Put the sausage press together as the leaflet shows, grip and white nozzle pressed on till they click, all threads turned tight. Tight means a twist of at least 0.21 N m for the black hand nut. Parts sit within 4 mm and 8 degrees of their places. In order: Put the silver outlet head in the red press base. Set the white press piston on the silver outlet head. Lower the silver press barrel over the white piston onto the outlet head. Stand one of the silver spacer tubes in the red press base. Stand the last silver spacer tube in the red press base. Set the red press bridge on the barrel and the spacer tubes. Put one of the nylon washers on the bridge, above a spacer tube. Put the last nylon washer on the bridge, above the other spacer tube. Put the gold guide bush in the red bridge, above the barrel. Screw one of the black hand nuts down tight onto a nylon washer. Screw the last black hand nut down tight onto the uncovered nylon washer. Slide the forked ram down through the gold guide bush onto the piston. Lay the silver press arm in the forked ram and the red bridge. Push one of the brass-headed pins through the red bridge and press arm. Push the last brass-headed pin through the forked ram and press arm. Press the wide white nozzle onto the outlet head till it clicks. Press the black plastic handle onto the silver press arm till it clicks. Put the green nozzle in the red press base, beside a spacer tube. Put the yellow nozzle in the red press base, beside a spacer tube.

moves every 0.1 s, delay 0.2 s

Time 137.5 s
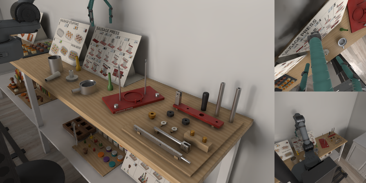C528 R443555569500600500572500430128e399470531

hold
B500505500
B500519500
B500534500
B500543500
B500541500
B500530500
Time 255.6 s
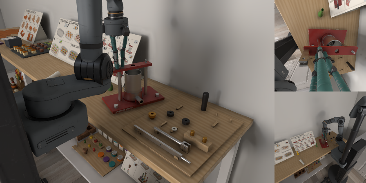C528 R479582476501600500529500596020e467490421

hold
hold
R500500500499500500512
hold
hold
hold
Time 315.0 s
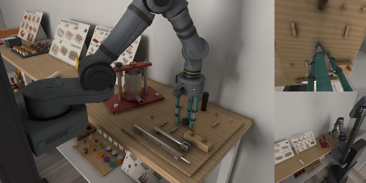C528 R551626432500600500600500500045e514508418

R500500500500500500462
hold
hold
hold
hold
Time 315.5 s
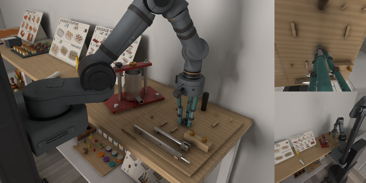C528 R551626432500600500600500500030e514508418

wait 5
R500499500
R500490500
R499479501500499500500
R494469509500493500500
R488463518500486500500
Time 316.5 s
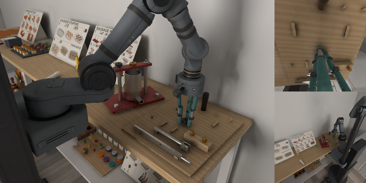C528 R551623432500600500600500500030e512506417

R483458526500479500500
R480456531500474501500
R477456535499472501500
R476457537499471501500
R475460538500469501500
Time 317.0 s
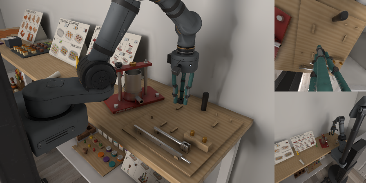C528 R543601444501600500594499534030e496497420

R474463540500467501500
R473467542500465501500
R471471545500464501500
R469477548500462501500
R468482549500460501500
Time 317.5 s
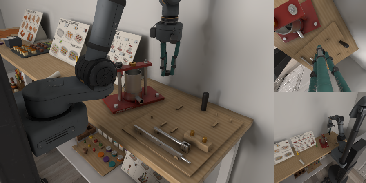C528 R529580465501600500557499582030e485494426

R470488547500462501500
R473494542500466500500
R480501531500475500500
R487506519501484500500
R494505509501492500500
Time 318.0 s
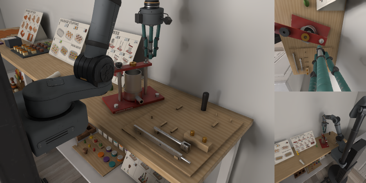C528 R512573489500600500493500600030e481497440

hold
hold
R501500500500495501500
R501500499500489501500
R501501499500492500500
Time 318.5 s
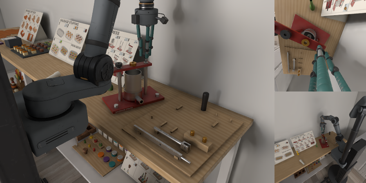C528 R510574492500600500482500598030e481497441

R500502499
R500503500
R500504500
R500504500
R500504500
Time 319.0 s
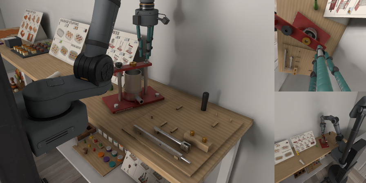C528 R510575492500600500473500596030e481497441

R500504500
R500504500
R500503500
R500503500
hold
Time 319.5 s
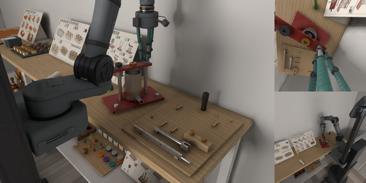C528 R510578492500600500473500596030e482497441

hold
hold
R500501500
R500502501501504500500
R500502501500522500500
R500501501500542500500
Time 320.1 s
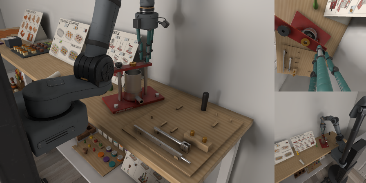C528 R510579492500600500475500597030e482497441

R500501501500552500500
R500501501500554500500
R500501501500554500500
R501501501500553500500
R501501501500553500500
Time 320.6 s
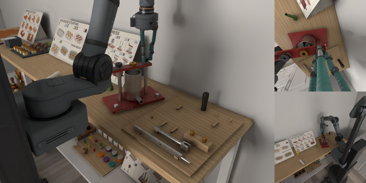C528 R510579492500600500562500578030e480497442

R501500501500553500500
R501500501500554500500
R501500500500553500500
R501500500500553500500
R501500500500553500500
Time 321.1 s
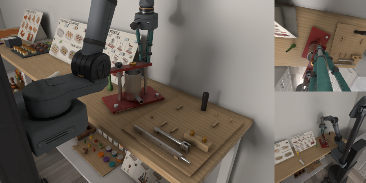C528 R510579492500600501599500489030e478496444

R501500500500554500500
R501500500500554500500
R501500500500554500500
R500500500500553500500
R500500499500553500500
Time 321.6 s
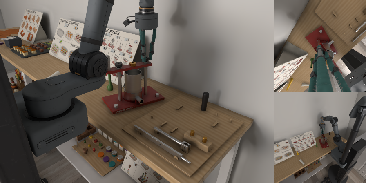C528 R510579493500600501543500410030e475496446

R500500499500554500500
R500500499500553500500
R500500499500553500500
R500500499500554500500
R499500499500553500500
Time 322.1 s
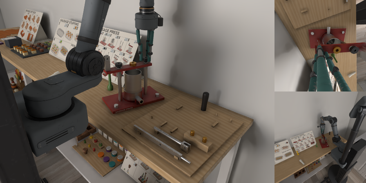C528 R510579493500600500438500422030e473495448

R499500499500553500500
R499500500500554501500
R499500500500554500500
R499500500500553500500
R499500500500553501500
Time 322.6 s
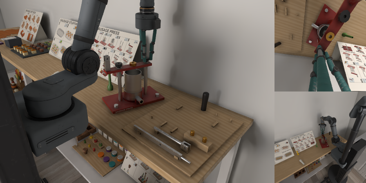C528 R511579492500600500400500502030e470496450

R499500500500549500500
R499500500500531500500
R499500500500511500500
hold
hold
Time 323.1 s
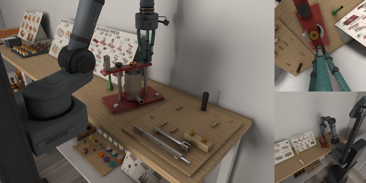C528 R511579492500600500423500564030e468496452

R499500501500500500510
R500500501500496500507
R500500500500478500500
R501500499500459500500
R501500500500451500500
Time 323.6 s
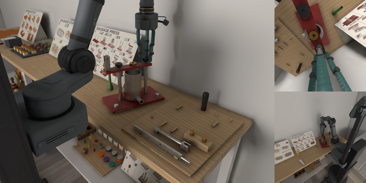C528 R510579493500600500415500553037e468496452

R501500500500449500500
R500500500500449500500
R500500500500449500500
R500500500501448501500
R500500500501449501500
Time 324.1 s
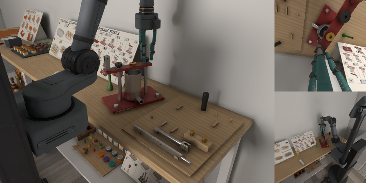C528 R510579493501600500408500461037e471496450

R501500500500449500500
R500500500500449500500
R500500500500450500500
R500500500500449500500
R500500500500449501500
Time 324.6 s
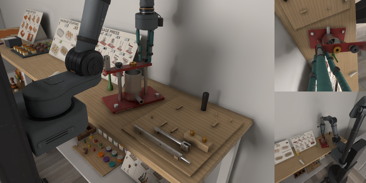C528 R511579493501600500490500400037e473495447

R500500500500449501500
R501500500500449500500
R500500500500449500500
R500500500500449501500
R500500500500448501500
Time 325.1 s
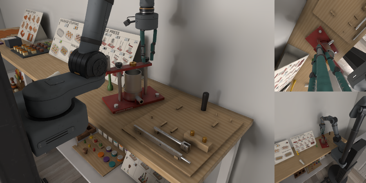C528 R510579493501600500570500429037e476496445

R500500500500449500500
R500500500500449500500
R500500500500449500500
R500500500500449501500
R500500500500449501500
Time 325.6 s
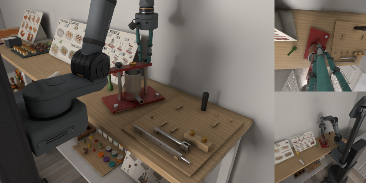C528 R510579493501600500598499518037e478496444

R500500500500449500500
R500500500500449500500
R500500500500449500500
R500500500500449500500
R500500500500453500463
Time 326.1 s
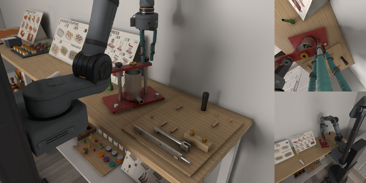C528 R510579493500600500541500591037e480497442

hold
R500501500500503500500
R500500500500529500500
R501500501500546500500
R501500501500552500500
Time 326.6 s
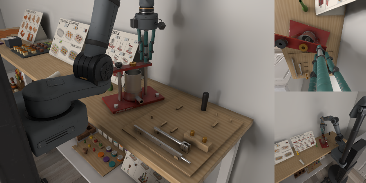C528 R510579492500600500528500596031e481497442

R501500501500553500500
R501500501500554500500
R502500501500554500500
R502500500500553500500
R502500500500553499500
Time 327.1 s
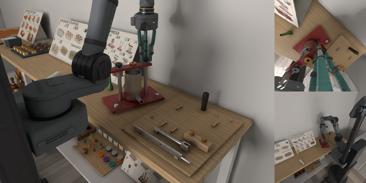C528 R510579492500600500593500537030e479496443

R501500500500554499500
R501500500500554500500
R501500500500553500500
R501500500500553499500
R501500500500553499500e498500501
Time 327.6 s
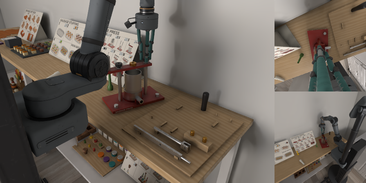C528 R510579493499600500581501442030e477496445

R501500500500553500500
R501500500500553500500
R501500500499553500500
R501500500499553500500
R500500500499553500500
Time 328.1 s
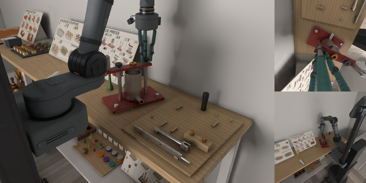C528 R510579493500600501493501400030e475496446

R500500500500553500500
R500499500499553500500
R500499500499553500500
R500499500500553500500
R500499500500553500500
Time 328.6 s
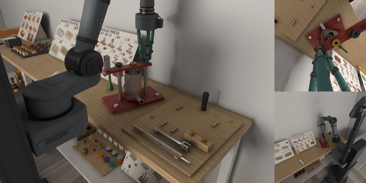C528 R511579493500600501412500452030e472496449

R500499500500553500500
R500499500500553500500
R500499501500553500500
R500499501500553500500
R500499501500549500500
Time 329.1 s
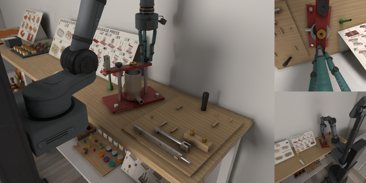C528 R511579492500600501413500549030e469496451

R500499501500531500500
hold
hold
hold
R500500501500499500510
